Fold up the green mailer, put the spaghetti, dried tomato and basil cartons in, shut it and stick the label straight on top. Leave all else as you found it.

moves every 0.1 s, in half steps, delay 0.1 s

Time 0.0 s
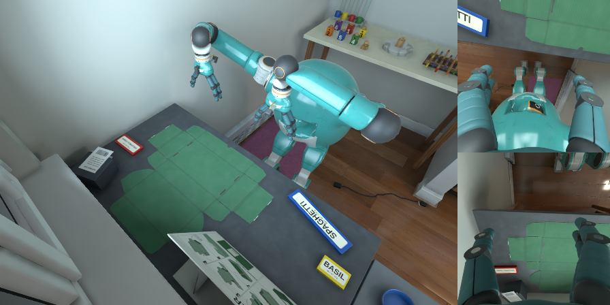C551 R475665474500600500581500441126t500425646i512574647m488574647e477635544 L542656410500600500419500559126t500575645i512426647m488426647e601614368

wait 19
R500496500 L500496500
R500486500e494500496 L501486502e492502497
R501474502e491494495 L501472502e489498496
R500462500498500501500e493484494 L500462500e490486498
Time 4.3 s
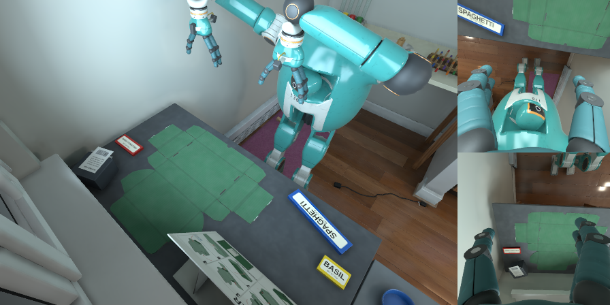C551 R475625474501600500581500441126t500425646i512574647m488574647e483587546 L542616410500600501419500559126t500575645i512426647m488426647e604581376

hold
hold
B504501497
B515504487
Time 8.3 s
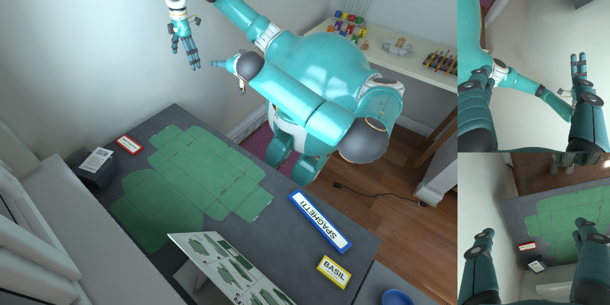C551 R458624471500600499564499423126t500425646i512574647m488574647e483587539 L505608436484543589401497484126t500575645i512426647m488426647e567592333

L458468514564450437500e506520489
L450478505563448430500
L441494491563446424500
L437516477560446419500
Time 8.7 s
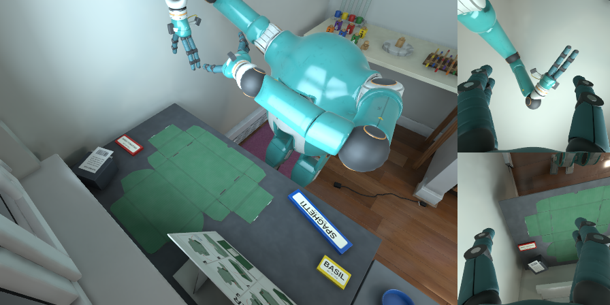C551 R458624471500600499564499423126t500425646i512574647m488574647e483588539 L495602438461513591426554461126t500575645i512426647m488426647e569595331

L436540465556444418500
L440564454550442416500
L452586447548440415500
L468604442542438418500e498518496
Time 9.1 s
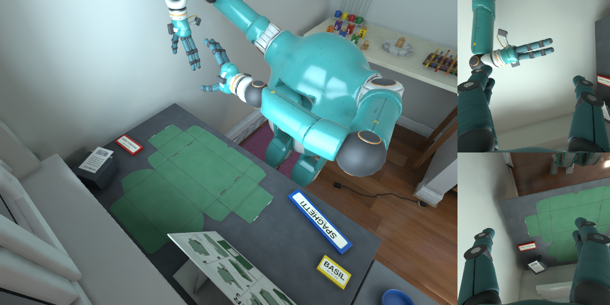C551 R458624471500600500564499423126t500425646i512574647m488574647e483588539 L481612429432511573490596475126t500575645i512426647m488426647e568598330

L486620438536438418500
L505632437530438419500
L524634437522440422500
L547634438516442427500
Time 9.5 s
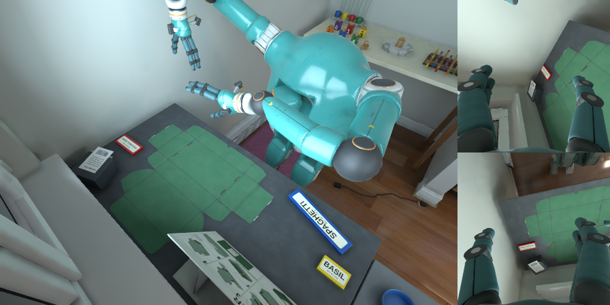C551 R458624471500600500564499423126t500425646i512574647m488574647e483588539 L479639415420542544551586511126t500575645i512426647m488426647e568602330

L563626439511442432500
L575616443504446435500e496506502
L586602447499450439500e495500504
R500500500 L590586451495454445500
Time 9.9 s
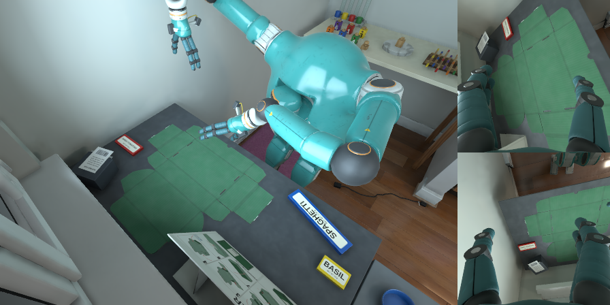C551 R458624471500600499564499423126t500425646i512574647m488574647e483588539 L494666402437576518574551543126t500575645i512426647m488426647e568606329

L592572457493460450500
L590558460491466456500
L583546465489470461500
L574534469489474465500
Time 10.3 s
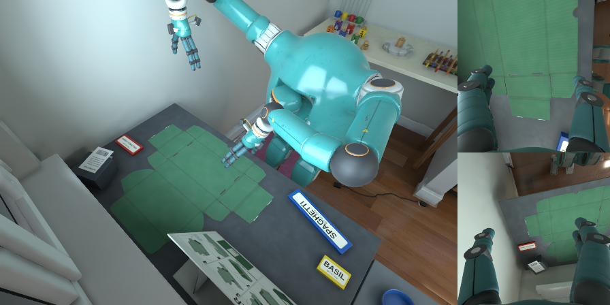C551 R458624471500600500564499423126t500425646i512574647m488574647e483588539 L514682392465594500572527563126t500575645i512426647m488426647e568607329

L564524476490480472500
L552516479490484478500
L539510485493488484500
L526506490494492487500e498508501
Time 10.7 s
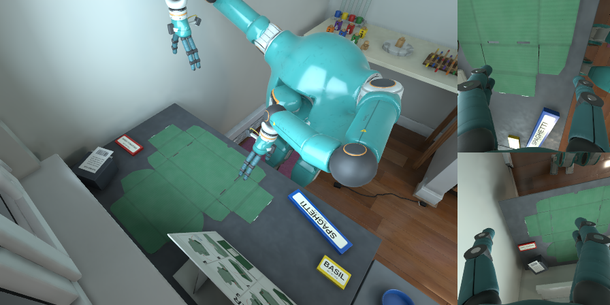C551 R458624471500600500564499423126t500425646i512574647m488574647e483588539 L528686387484598489567519572126t500575645i512426647m488426647e568607329

L514504496e498508501
hold
hold
hold
hold
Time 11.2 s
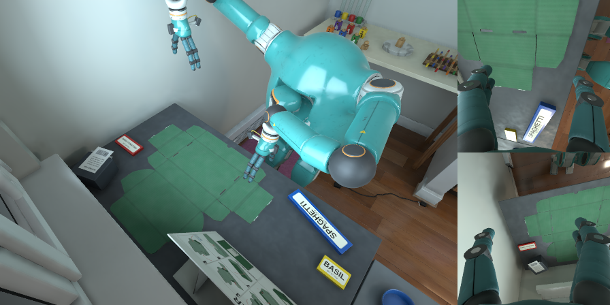C551 R458624471500600500564499423126t500425646i512574647m488574647e483587539 L530687386488598487566517573126t500575645i512426647m488426647e567608329

hold
R499504498497496499500
R500508496495494498500
R499510494494492496500
R499512492492490497500
R496516491489486496500
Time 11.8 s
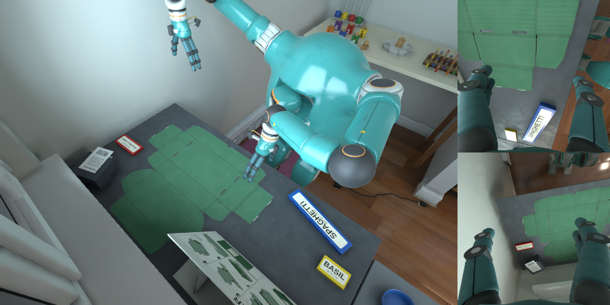C551 R458626470502600497567496426126t500425646i512574647m488574647e483588539 L530687386488598487566517573126t500575645i512426647m488426647e567608329

R498520490487484495500
R497522488485482496500
R497522484483480497500
R496524482479478496500
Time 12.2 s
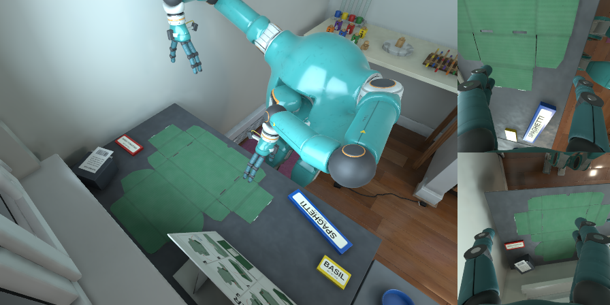C551 R458630467506599488575488435126t500425646i512574647m488574647e483590541 L530687386488598487566517573126t500575645i512426647m488426647e567608329

R496528480477478497500
R494530481473476499500e503524516
R494528476471474500500e502528519
R493530475469474503500
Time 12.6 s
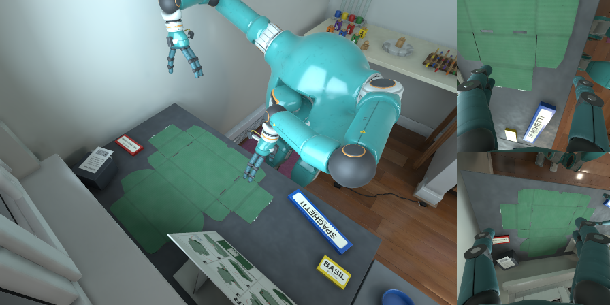C551 R457635463511596473584476452126t500425646i512574647m488574647e484593544 L530687386488598487566517573126t500575645i512426647m488426647e567608329

R492530473468476506500
R490534474466476506500
R488530473463476510500e504536518
R485530472460478513500
